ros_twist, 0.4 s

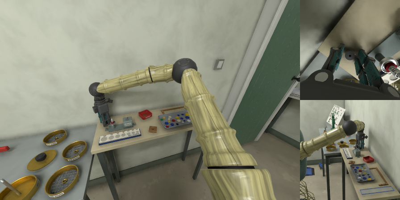R 754 32 22, 0 0 -100, -93 -35 0, 42. Camera 135 -36 464, 82 -35 -46, -39 -92 0

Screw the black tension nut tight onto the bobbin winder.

twist: {linear: {x: -0.001, y: 0.001, z: -0.001}, angular: {x: -0.01, y: -0.02, z: 0.00}}
gripper: {position: 0.015}
